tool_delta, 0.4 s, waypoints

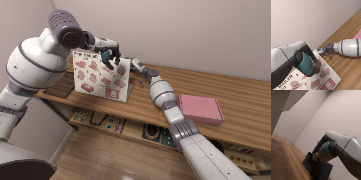R -54 552 766, -55 57 61, -38 -82 42, 1, tips 21 46 154, 30 66 155, 6 69 155. L -112 328 465, 8 99 11, -54 14 -83, 8, tips 21 -37 153, 24 -78 155, 9 -54 93. Base. Head 14 49. Camera 637, 0 75 66, 100 0 0

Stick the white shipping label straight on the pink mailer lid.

R500500501500500500499t501511496i500492497m500496498 L500500500500500499501t500501500i500500500m500500499
